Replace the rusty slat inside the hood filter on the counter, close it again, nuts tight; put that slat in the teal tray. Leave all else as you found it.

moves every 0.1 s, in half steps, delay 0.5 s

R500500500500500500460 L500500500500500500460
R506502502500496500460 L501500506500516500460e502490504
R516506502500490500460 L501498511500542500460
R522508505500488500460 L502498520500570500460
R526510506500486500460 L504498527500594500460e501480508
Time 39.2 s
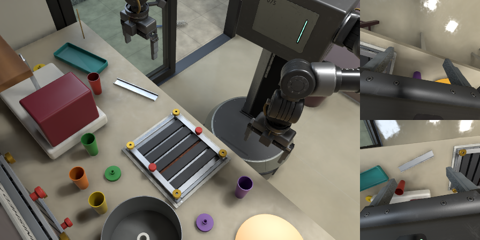C555 R474671440500600500577500436110e492596501 L572702364500600500577500436110e631620363

R532514505500482500460 L505498529500606500500e501476511
R539518506500476500473 L504498531500608500500e498478512
R545518508500474500500 L504500531500608500500e498482512
R545518508500474500500 L503498528500608500500e500482510
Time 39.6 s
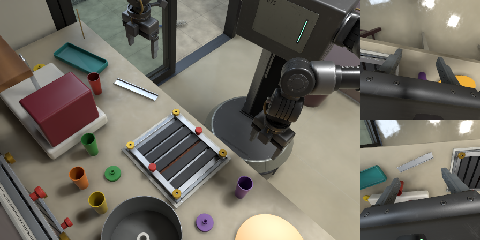C555 R476672441500600500580500440085e492596501 L572702366500600500561500421069e632619364

R548520507498472499500 L505498529500610500500e500482510
R548520507498472499500 L505498529500610500500e498482512
R548520507501472498500 L505498529500610500500e496484512
R546520506501472498500 L502498530500608500500e496482512
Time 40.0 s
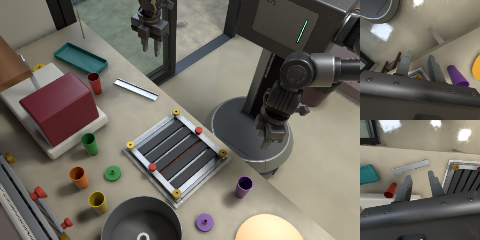C555 R483675442500600500588500453036e491596504 L573701372500600500487500401036e632614366

R546520506500472500500 L503498528500606500500e494482513
R548520507500472500500 L505498529500608500500e496484512
R547520509500474500500 L505498529500608500500e496484512
R547520509500474500500 L503498528500608500500e494484513
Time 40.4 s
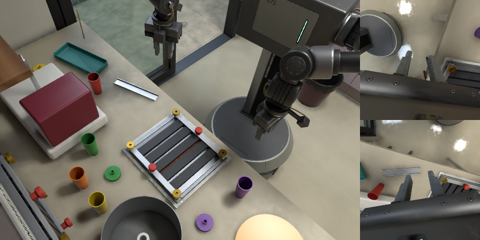C555 R494680443500600500596500472036e490596506 L574701379500600500418500443036e631611368

R547520509500472500500 L502498530500610500500e493486515
R546520506501472498500 L505498529500608500500e494486513
R546520506501472498500 L505498529500608500500e494486513
R548520507498474499500 L505500529500606500500e492486514
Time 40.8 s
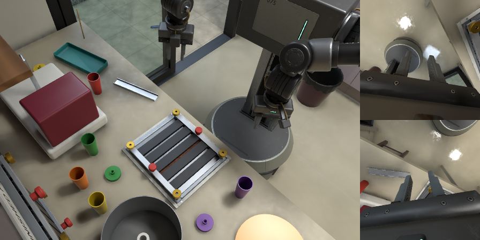C555 R504684445500600500600500493036e490596504 L574701385500600500402500520036e630607371

R548520507498472499500 L504500531501610498500e492486514
R545520508500472500500 L503498528501608498500e492486514
R545520508500474500500 L503498528500608500500e494488513
R546518506500474500500 L505498529500608500500e494488513
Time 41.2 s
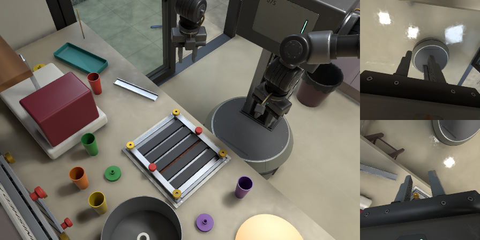C555 R514689446500600500599500514036e491596501 L575700391500600500449500586036e629603374

R546518506501474498500 L505498529500608500500e492488514
R543518506501474498500 L502498530500606500500e492488514
R538518507500478500500 L504500531501610498500e492490514
R529514505500484500500 L504498531501610498500e492490514
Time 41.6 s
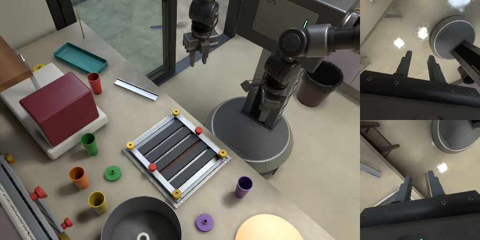C555 R524693448500600500594500534036e493597497 L576700398500600500528500596036e627600377

R522508505500486500500 L503498525500594500500e493490512
R518506504500488500500 L503498518500568500500e495494509
R512506502 L501500511500540500500e498496503
R506504499500498500500
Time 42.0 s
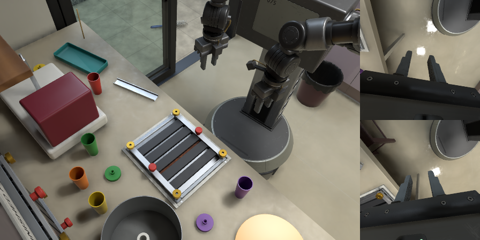C555 R534698449500600500585500552036e496597490 L577700404500600499589500545036e625597380

L500500500
hold
hold
B504500500
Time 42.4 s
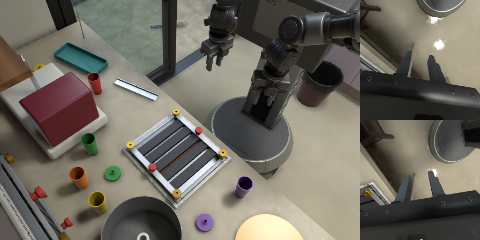C555 R539700450500600500580500560036e498598487 L577700409500600499599500485036e624596383

B514500500
R498500499 B528500500
B541500499
B551500499
B557500499
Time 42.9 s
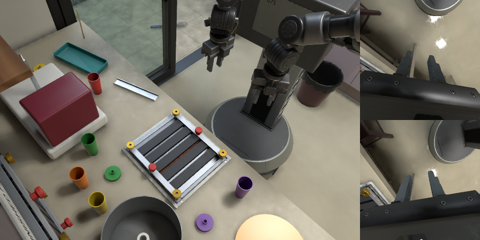C555 R539700450500600500580500560036e499598486 L577700409500600499598500482036e623595383

B560500499
B560500499
B555500499
B549500499
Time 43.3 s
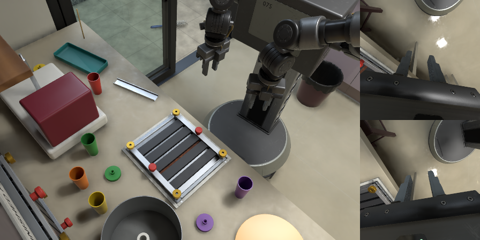C555 R532699442499600500580501560036e492598477 L571699401500600499598500482036e616595375

B539500499
B526500500
B512500500
hold
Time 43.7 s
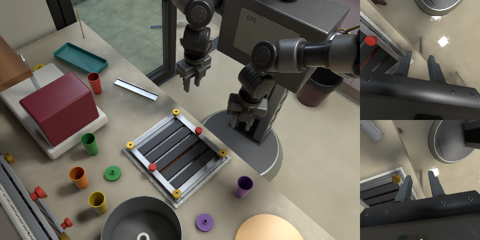C555 R515700422500600500580500560036e475598458 L553700381500600500598500481036e599595355

hold
hold
hold
hold
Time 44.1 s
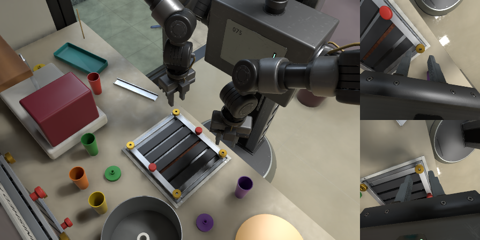C555 R503700408500600501580500560036e464598445 L541700367500600500598500481036e588595342

hold
hold
hold
hold
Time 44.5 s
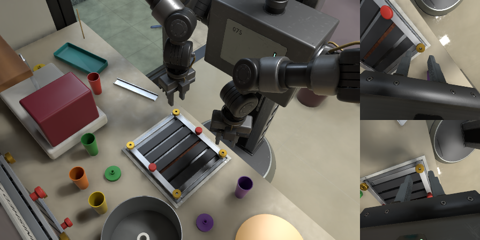C555 R504700409499600500580500560036e463598444 L542699368500600499598500481036e587595341

R500514497500506500500 L501516498500508500500
R501532498500514500500 L501532498500518500500
R501548498500522500500 L501546498500528500500
R501554496500526500500 L501554498500534500500
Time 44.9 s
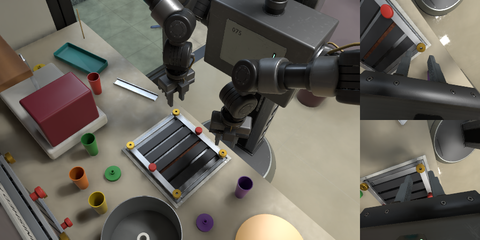C555 R504700409500600500580500560036e463598444 L542700367500600500598500481036e587595341

R502548497500522500500 L503548500500528500500
R501532498498514499500 L503532500500518500500
R502520501498506499500 L502520501500510500500
R502514501500502500500 L502514501
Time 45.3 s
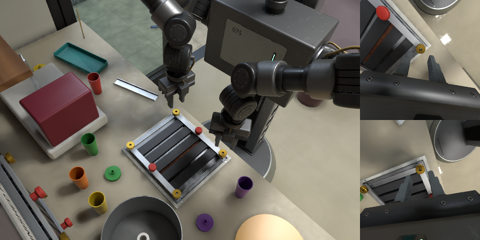C555 R504703408500600500583500556036e463600442 L542703367500600499597500475036e586598340

R500508500 L500508500
R500504500500500500476 L500504497500500500476
R500502500
L500502500
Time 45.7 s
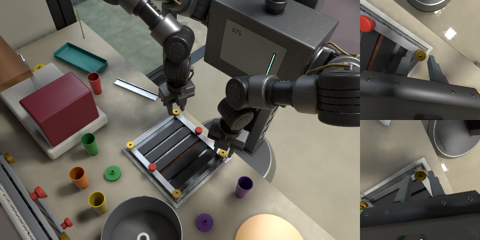C555 R504713408500600500591500542036e461607435 L542713367500600500590500456036e581604337

hold
hold
hold
hold
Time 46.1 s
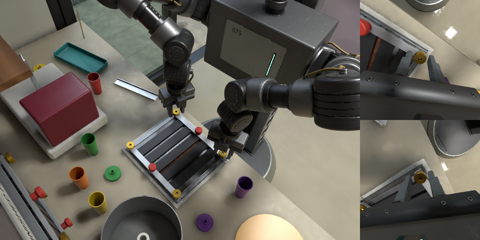C555 R504715408500600500591500541036e461609434 L542715367500600500589500454034e580606336

hold
R500500500500450500500e503496500 L502500501500450500500e500498503
R500500500500400500500 L502500501500400500500
R500500500500382500500 L500500500500382500500e501502498
R500500500500380500500 L500500500500380500500
R500500500500384500500e500500500 L499500502500382500500e500502497
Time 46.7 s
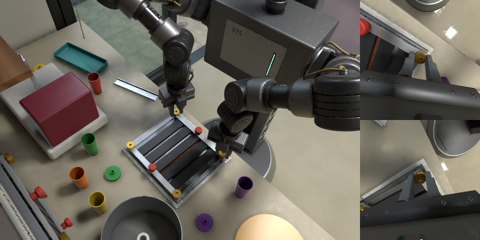C555 R504715408500600500591500541024e461609434 L542715367500600500589500454024e580606336

R498500499500382500500 L499500502500382500500
R498500499500380500500e498500499 L499500502500382500500e500500497
R498500499500382500500 L499500502500382500500
R500500500500380500500 L498500499500380500500e501502498
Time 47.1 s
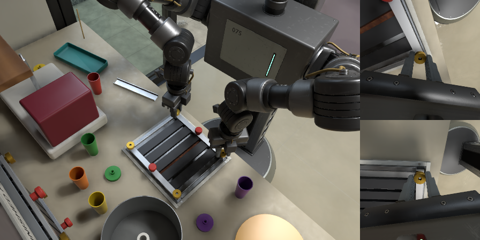C555 R504715408500600500543500590024e461610434 L542715367500600500597500523024e580606336

R500500500500384500500e500500500 L498500499500384500500
R500500500500382500500 L498500499500382500500
R500500500500380500500e497502500 L498500499500380500500e500502497
R501500498500382500500 L498500499500382500500
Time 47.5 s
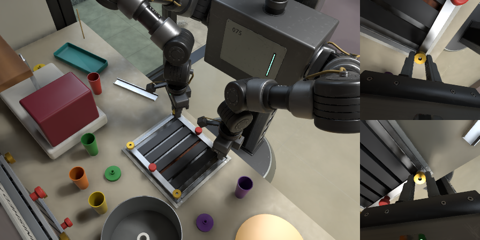C555 R504715408500600500456500590024e461610434 L542715367500600500543500590024e580607336

R501500498500382500500e497500500 L498500499500382500500
R501500498501380498500 L498500499500380500500
R501500498501382498500e498502503 L498500499500382500500e500500500
R501500498500382497500 L500500500500380500500
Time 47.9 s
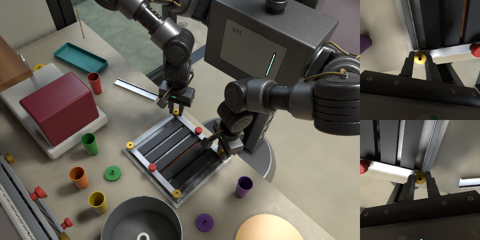C555 R504715408500600500402500522024e460611434 L542715367500600500456500590024e580608335

R500500500500384497500 L500500500500384500500
R500500500500382500500e498500499 L501500498500382500500e500500500
R500500500500382500500 L501500498500382500500
R502500501500382500500e500502500 L501500498500382500500
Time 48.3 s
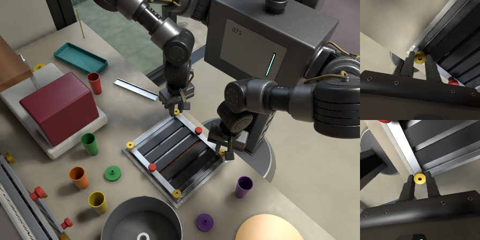C555 R504715408499600500422500437024e460611434 L542715367500600500402500522024e580609334

R502500501500380500500 L501500498500382500500
R502500501500382500500e498502499 L503500500500382500500e498502499
R502500501500398500510 L502500501500398500510
R500500500500482500500 L502500501500482500500
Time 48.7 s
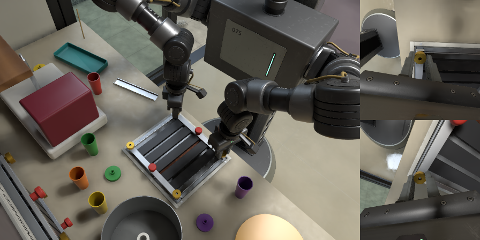C555 R504715408500600500499500400024e459612434 L542715367500600500422500438024e580609334

R500500500500568500500e502498501 L502500501500568500500e499498504
R500500500500610500500 L500500500500608500500
R500500500500618500500e504494501 L500500500500618500500
R500500500500618500500 L500500500500618500500
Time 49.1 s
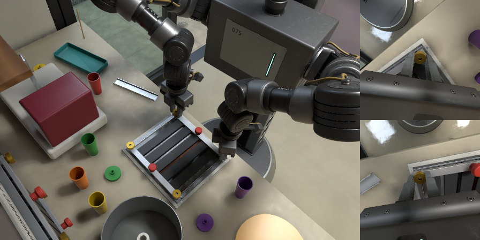C555 R504715408500600500577500436024e459612434 L542715367500600500498500400024e580610333

R500500500500616500500 L500500500500616500500e498494506
R502500501500616500500 L500500500500616500500
R502498501500618500500e503494500 L500500500499618502500
R500500500500618500500 L500500500499618502500
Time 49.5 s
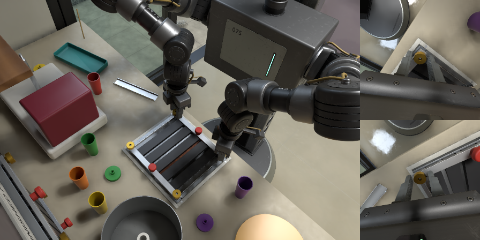C555 R504715408500600500538500408034e459612434 L542715367500600500452500412034e581609334

R500500500500618500500 L500500500498618499500e496494505
R500500500500616500500 L500500500498618499500
R499500502500618500500e504492501 L500498500500618500500e501494506
R500500500500618500500 L502498501500616500500
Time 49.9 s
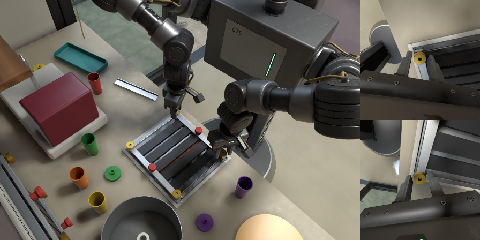C555 R504715408500600500454500411034e459612434 L542715367500600501402500481034e580609334

R500498500500616500500 L502500501500616500500
R500498500500616500500e503496500 L500502500500618500500e500496503
R500500500502616501500 L498500499500618500500
R500500500502618501500 L500498500500618500500
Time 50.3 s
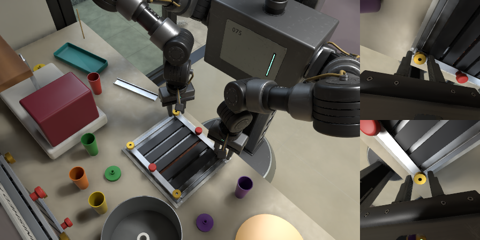C555 R504715408500600500402500480034e460611434 L542715367500600500423500564034e580608335

R502500501500618500500e503496500 L502500501500616500500e502496501
R500500500500618500500 L500500500500616500500
R500500500500616500500 L500500500500618500500e500498503
R500500500500616500500 L500500500500616500500
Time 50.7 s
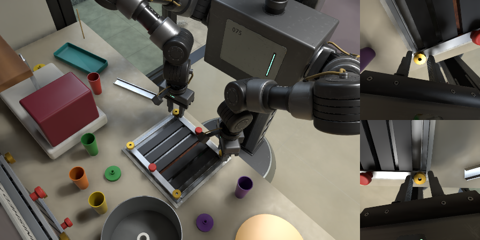C555 R504715408500600500422500563034e460610434 L542715367500600500500500600034e580607335

R500500500500618500500e506494499 L500500500500616500500e499494504
R500500500500618500500 L500500500500618500500
R502500501502616501500 L500500500500616500500
R502500501500616500500e506496499 L500500500500616500500e499496504
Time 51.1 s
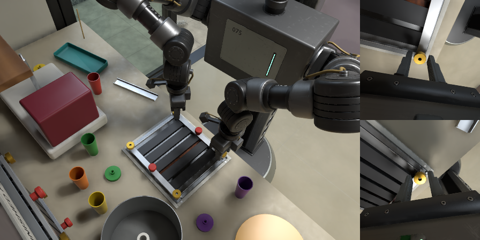C555 R504715408500600500499500600034e461610434 L542715367500600500578500563034e580607336

R500500500500600500484 L500500500500600500484
R500498500500518500500 L502498501500518500500
R500498500500432500500 L500498500500432500500
R500500500500390500500e499502502 L500500500500390500500e499500502
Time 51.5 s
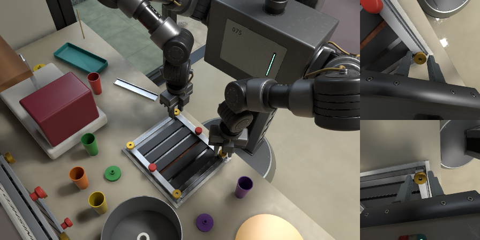C555 R504715408500600500577500564034e461609434 L542715367500600500598500480034e580606336

R500500500500384500500 L500500500500384500500
R500500500500382500500e500502500 L500500500501382498500
R500500500500384500492 L500500500501384498500
R500500500500384500500e498502499 L500500500500384500500e498502499
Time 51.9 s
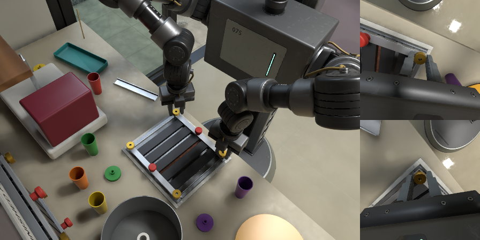C555 R504715408500600500595500531026e462609434 L542715367500600500584500446025e580606337

R500500500500382500500 L500500500500382500500
R500500500500382500500 L500500500500384500500e501502498
R500500500500384500500e500502500 L500500500500384500500
R500500500500386500500 L500500500500384500500
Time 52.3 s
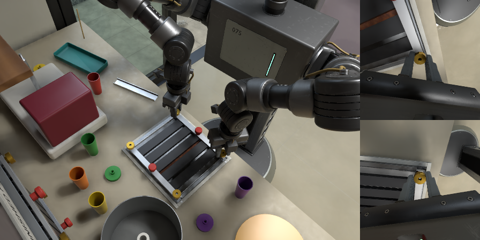C555 R504715408500600500537500593025e461609434 L542715367500600500596500529024e580606336

R500500500500382500500e498502499 L500500500500382500500e501502498
R500500500500382500500 L502500501500382500500
R500500500500384500500e500502500 L502500501500384500500
R500500500500382500500 L502500501500382500500
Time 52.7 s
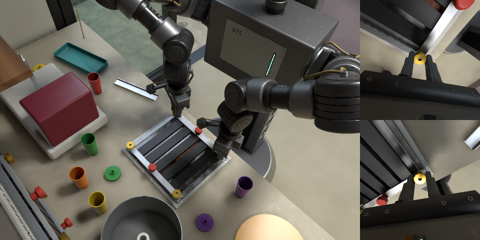C555 R504715408500600500452500588025e460610434 L542715367500600500539500592024e580607336

R500500500500382500500e498502499 L502500501500382500500e500500500
R500500500500384500500 L500500500500384500500
R500500500500384500500e498502499 L500500500500384500500
R500500500500382500500 L500500500500382500500
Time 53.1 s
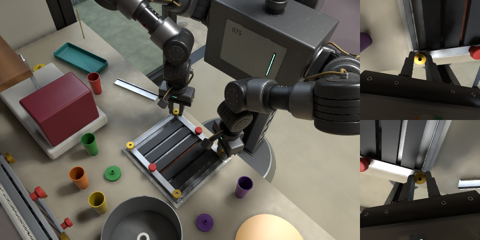C555 R504715408500600500402500519025e460610434 L542715367500600500453500588024e580608335

R500500500500382500500e499502502 L500500500500384500500e501500498
R500500500500384500500 L500500500500384500500
R500500500500382500500e498502499 L499500502500382500500
R500500500500384500500 L499500502500384500500
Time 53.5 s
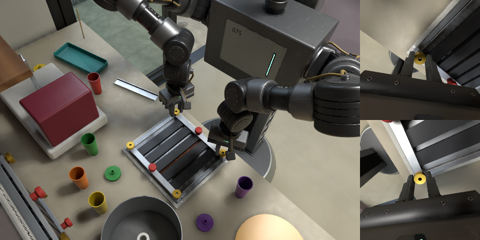C555 R504715408500600500423500436025e460611434 L542715367500600500402500519024e580608335

R500500500501384498500e499502502 L499500502500384500500e500500500
R500500500501382498500 L500500500500382500500
R500500500500392500500 L500500500500392500500
R500500500500430500500 L500500500500430500500e500500500
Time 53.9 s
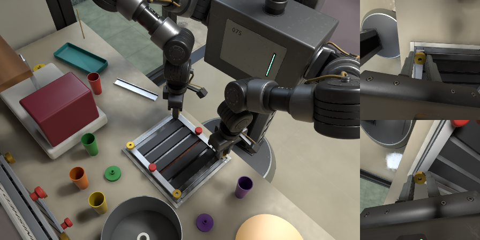C555 R504715408500600500501500400025e459612434 L542715367500600500423500436024e580609334

L500500500500476500500
hold
hold
R500500500500548500510e503494500 L498500499500550500510
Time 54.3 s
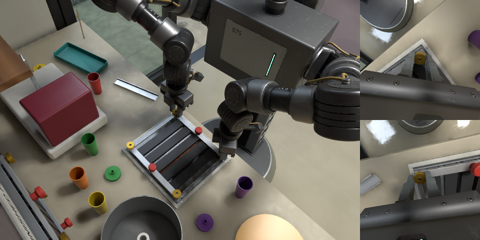C555 R504715408500600500578500437025e459612434 L542715367500600500499500400024e581610334

R500500500500598500509 L498500499500598500500
R500500500500616500500e503496500 L500500500500616500500
R500500500500616500500 L500500500500616500500
R500500500500618500500e504496501 L500500500500618500500e499494504
